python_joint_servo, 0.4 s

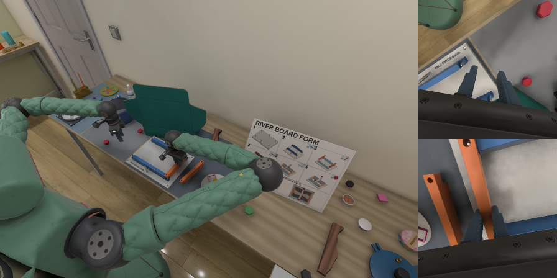R joints 105 50 -116 128 -91 72 88, 592 -176 60, 0 0 -100, 20 98 0, 17. L joints 89 53 -86 130 -88 93 21, 582 173 154, 0 0 -100, 83 56 0, 36. Torso joints 660. Base. Camera 22 -593 1039, 61 25 -75, 36 -93 -1
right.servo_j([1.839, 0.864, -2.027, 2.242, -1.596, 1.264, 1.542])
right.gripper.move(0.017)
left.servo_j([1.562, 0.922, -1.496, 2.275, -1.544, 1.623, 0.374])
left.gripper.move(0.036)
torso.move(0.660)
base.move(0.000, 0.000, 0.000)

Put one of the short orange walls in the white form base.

right.servo_j([1.820, 0.861, -2.035, 2.238, -1.618, 1.255, 1.543])
right.gripper.move(0.000)
